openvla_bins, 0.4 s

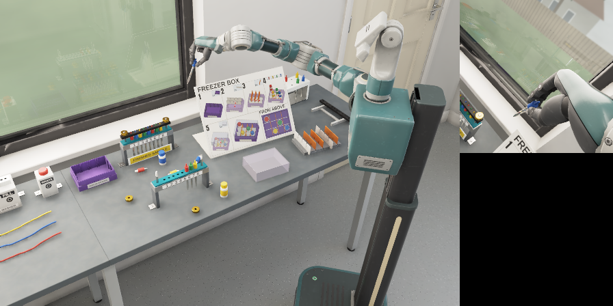R -130 -345 1718, -42 60 68, -76 -65 10, 5, tips 14 35 125, 24 54 126, 6 56 125, -10 43 56, -22 42 51. Base. Camera 1163, 1 -80 -61

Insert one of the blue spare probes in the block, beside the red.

112 186 83 115 135 122 0 128 128 128 128 128 128 128 128 128 128 128 128 128 128 128 128 128 128
